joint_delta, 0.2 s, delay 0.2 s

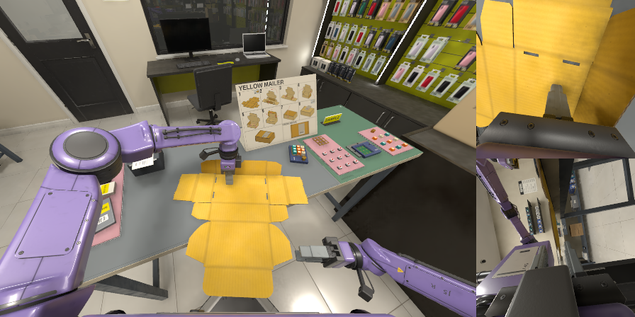R joints 85 103 46 129 11 -70 -24, 252 -188 2, 3 100 0, 0 0 -100, 35. L joints 110 12 59 77 -26 -93 -12, 506 33 15, -20 0 -98, 98 -4 -20, 0. Torso joints 676. Base. Head 0 46. Camera 128 0 534, 70 0 -72, 0 -100 0

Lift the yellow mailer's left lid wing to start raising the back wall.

R517423462535520615414500 L490498497495496504496500 B500500500
